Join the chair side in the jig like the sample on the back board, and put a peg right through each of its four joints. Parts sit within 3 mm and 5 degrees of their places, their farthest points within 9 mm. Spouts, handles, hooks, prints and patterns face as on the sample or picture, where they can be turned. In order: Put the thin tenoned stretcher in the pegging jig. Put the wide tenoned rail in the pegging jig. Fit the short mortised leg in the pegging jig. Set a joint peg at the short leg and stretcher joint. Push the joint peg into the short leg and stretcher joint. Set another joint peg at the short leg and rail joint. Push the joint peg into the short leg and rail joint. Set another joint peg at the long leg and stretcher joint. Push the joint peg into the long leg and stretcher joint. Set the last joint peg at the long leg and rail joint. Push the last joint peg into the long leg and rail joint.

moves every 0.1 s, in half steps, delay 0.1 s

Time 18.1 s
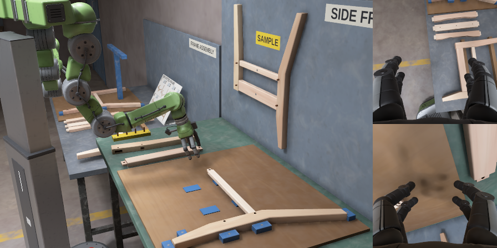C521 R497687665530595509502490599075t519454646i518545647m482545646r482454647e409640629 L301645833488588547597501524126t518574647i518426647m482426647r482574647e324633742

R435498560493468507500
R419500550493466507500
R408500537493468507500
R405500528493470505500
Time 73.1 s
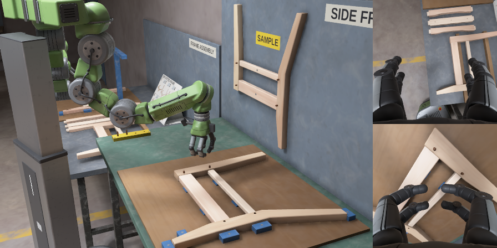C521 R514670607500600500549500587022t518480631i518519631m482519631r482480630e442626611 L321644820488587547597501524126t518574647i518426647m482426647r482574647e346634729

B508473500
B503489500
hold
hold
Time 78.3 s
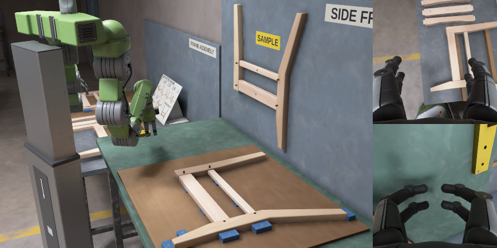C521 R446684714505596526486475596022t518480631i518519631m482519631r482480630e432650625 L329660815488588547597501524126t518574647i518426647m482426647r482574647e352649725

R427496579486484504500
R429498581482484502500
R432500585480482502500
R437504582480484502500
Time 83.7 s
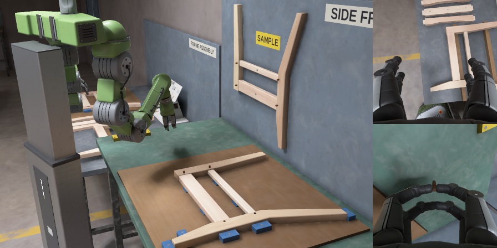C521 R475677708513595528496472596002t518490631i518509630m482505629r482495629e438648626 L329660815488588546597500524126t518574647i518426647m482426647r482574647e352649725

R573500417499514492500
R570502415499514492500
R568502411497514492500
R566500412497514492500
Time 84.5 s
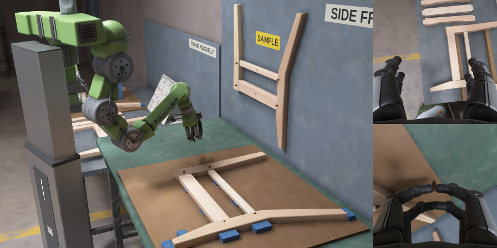C521 R508677669528593522515473595002t518490631i518509630m482505629r482495629e434649612 L329660815488588546597500524126t518574647i518426647m482426647r482574647e352649725

R555500403494514497500
R553502403494514499500
R553500401492514499500
R548500400492516499500
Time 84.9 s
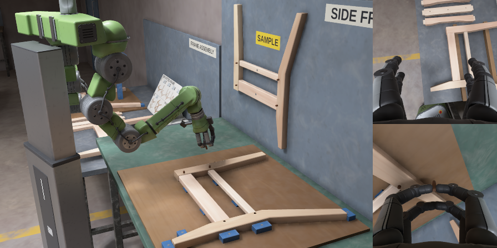C521 R519677649531594516524476594002t518490631i518509630m482505629r482495629e436649611 L329660815488588546597500524126t518574647i518426647m482426647r482574647e352649726

R548500398492516501500
R546500398492514501500
R544500398492514501500
R542502398492516503500
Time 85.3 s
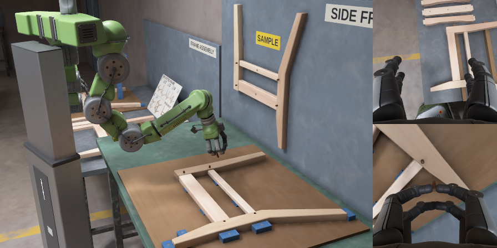C521 R530677627532594507534481592002t518490631i518509630m482505629r482495629e441648610 L329660815488588546597500524126t518574647i518426647m482426647r482574647e352649726

R540500397495516505500
R536500395495516507500
R534500395495516507500
R534498393497516506500
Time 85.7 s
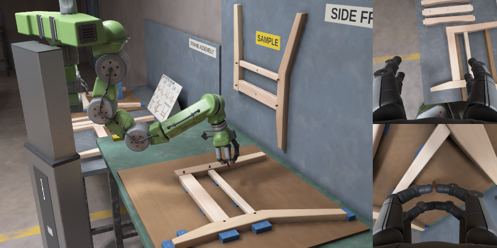C521 R538677605528596500545486588002t518490631i518509630m482505629r482495629e451646607 L329660815488588546597500524126t518574647i518426647m482426647r482574647e352649726

R532498393497516508500
R530500394497516510500
R527500392499516510500
R527498392501516512500
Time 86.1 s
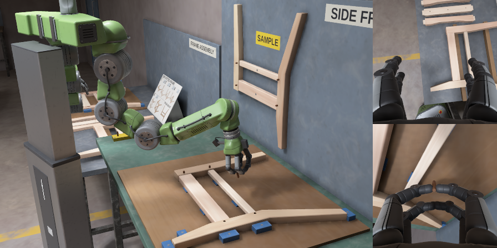C521 R545677582521598496556491583002t518490631i518509630m482505629r482495629e463641599 L329660815488588546597500524126t518574647i518426647m482426647r482574647e352649726

R526498394502516514500
R526500394504516516500
R525502392504516516500
R522508399504516514500
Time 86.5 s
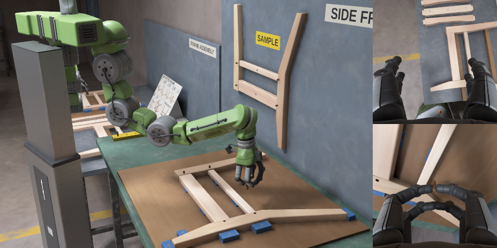C521 R551678559509600498566496575002t518490631i518509630m482505629r482495629e478631587 L329659815488588546597500524126t518574647i518426647m482426647r482574647e352649726

R518518413503514512500
R513526438503508510500
R506528467500504504500
R501520490500502500500
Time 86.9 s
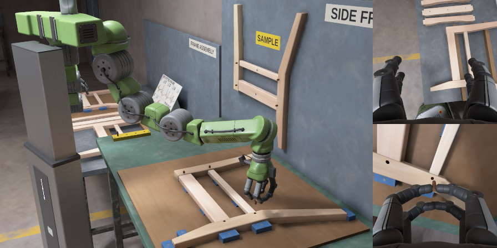C521 R554681543500600500572500569002t518490631i518509630m482505629r482495629e486624578 L329659815488588547597501524126t518574647i518426647m482426647r482574647e352649726

R498508500
R498500500
hold
hold
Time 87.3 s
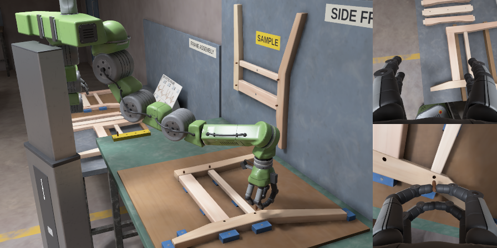C521 R555684542500600500573500569002t518490631i518509630m482505629r482495629e487624577 L329659815488588547597501524126t518574647i518426647m482426647r482574647e352649726

Ri500479484
hold
hold
R496498502
hold
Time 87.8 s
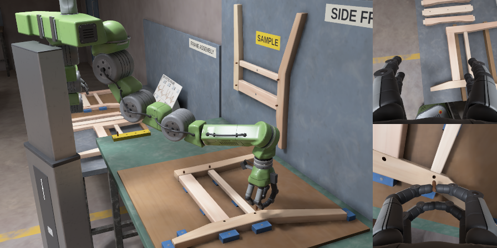C521 R555684542500600500573500569002t518490631i518509630m482505629r482495629e486624578 L329659815488588547597501524126t518574647i518426647m482426647r482574647e352649726

R498500500
hold
hold
R494508503
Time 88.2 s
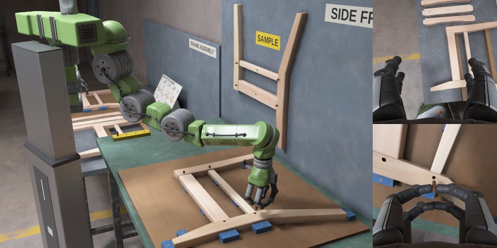C521 R555685542500600500573500569002t518490631i518509630m482505629r482495629e486624578 L329659815488588547597501524126t518574647i518426647m482426647r482574647e352649726

R493516505
R494518503
R498514500
R498510498
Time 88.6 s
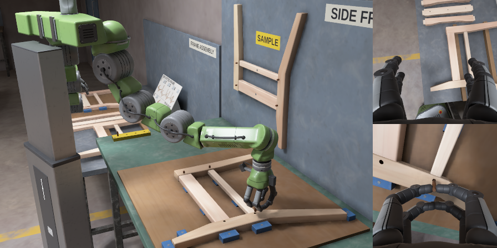C521 R554688542500600500573500569002t518490631i518509630m482505629r482495629e486626578 L329659815488588547597501524126t518574647i518426647m482426647r482574647e352649726

R498508498
R498506498
R496506500
hold
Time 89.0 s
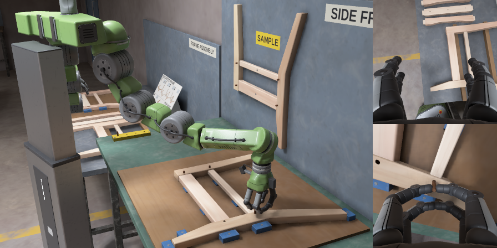C521 R554689542500600500573500569002t518490631i518509630m482505629r482495629e486626578 L329659815488588547597501524126t518574647i518426647m482426647r482574647e352649726

hold
hold
R498504498t500506497i500488493m500491495r500509495
R498502498t500500501i500499500m500499500r500501500
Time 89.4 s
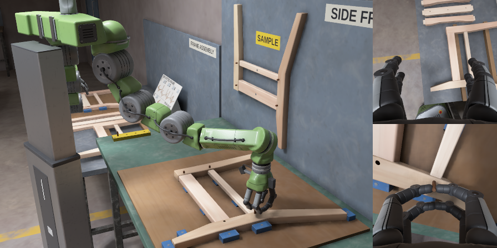C521 R554689543500600500573500569002t518490631i518509630m482505629r482495629e486626578 L329660815488588547597501524126t518574647i518426647m482426647r482574647e352649726

R498500498t500499500i500501500m500501500r500499500
Rt500498500i500502500m500501500r500499500
R498496498t500498499i500502500m500502499r500498499
R498490498t500497499i500502499m500502499r500498499
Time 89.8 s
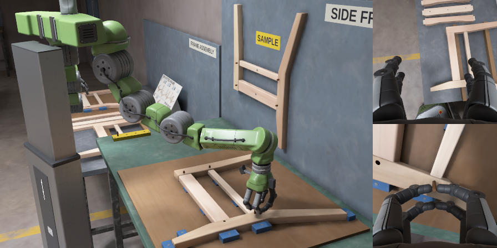C521 R554689542500600500573500569007t518488631i518511631m482507630r482493629e485627578 L329659815488588547597501524126t518574647i518426647m482426647r482574647e352649726

R498478500t500496500i500504500m500506500r500494500e500486502 Le498500500
R498472500t500498500i500503500m500506501r500494501
R498480500
Rt500501500r500498501
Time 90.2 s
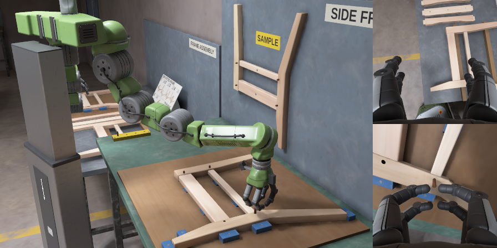C521 R554685542500600500573500569013t518485631i518514631m482513630r482487629e485624578 L329659815488588547597501524126t518574647i518426647m482426647r482574647e352649726

Rr500499501
hold
Rt500504500i500497500m500498500r500502500
R498500500t500505500i500495500m500496500r500505500
Rt500505500i500495500m500496500
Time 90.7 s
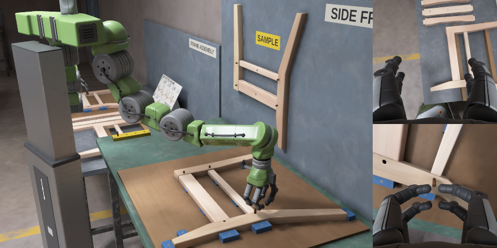C521 R554685542500600500573500569007t518489631i518512631m482512630r482488630e485624578 L329659815488588547597501524126t518574647i518426647m482426647r482574647e352649726

R498502500t500504500i500495500m500496500r500505500
Rt500504500i500495500m500496500r500505500
R500502500t500503500i500495500m500496500r500505500
R500504500t500503500m500495500
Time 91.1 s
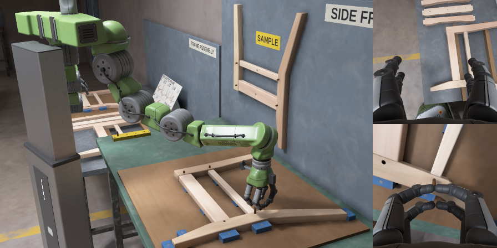C521 R554686543500600500573500569000t518493631i518507631m482508630r482494631e486624578 L329659815488588547597501524126t518574647i518426647m482426647r482574647e352649726

R498508498t500505497i500492495m500492496r500508496
R496512498t500503498i500494496m500495497r500506497
R492520499t500503498i500493496m500495497r500506496
R492524499
